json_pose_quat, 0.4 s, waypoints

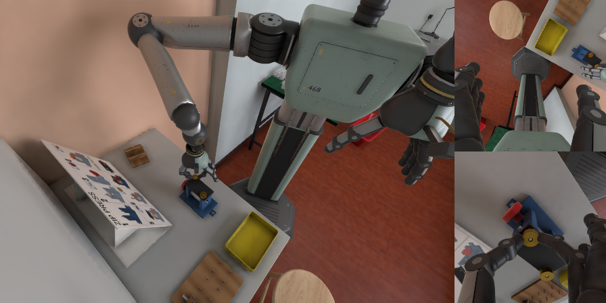R 315 -356 867, 0 1 -100, -45 89 1, 17, tips 0 -18 144, 23 78 145, 0 17 145, -23 78 145. L 409 39 1276, 0 0 -100, 0 -100 0, 126, tips 0 76 145, 23 -74 147, 0 -74 147, -23 -74 147. Base. Camera 746 -194 1560, -65 -9 -75, -28 95 13
{"right": {"position": [0.315, -0.356, 0.867], "rotation": [0.000, 0.233, -0.973, -0.007], "gripper": 0.017, "thumb": [0.000, -0.018, 0.144], "index": [0.023, 0.078, 0.145], "middle": [0.000, 0.017, 0.145], "ring": [-0.023, 0.078, 0.145]}, "left": {"position": [0.409, 0.039, 1.276], "rotation": [0.001, -1.000, 0.000, 0.001], "gripper": 0.126, "thumb": [0.000, 0.076, 0.145], "index": [0.023, -0.074, 0.147], "middle": [0.000, -0.074, 0.147], "ring": [-0.023, -0.074, 0.147]}, "base": [0.000, 0.000, 0.000]}

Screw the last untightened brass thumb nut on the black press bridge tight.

{"right": {"position": [0.315, -0.357, 0.867], "rotation": [0.000, 0.190, -0.982, -0.007], "gripper": 0.002, "thumb": [0.000, 0.005, 0.133], "middle": [0.000, -0.018, 0.125], "ring": [-0.023, 0.077, 0.145]}}
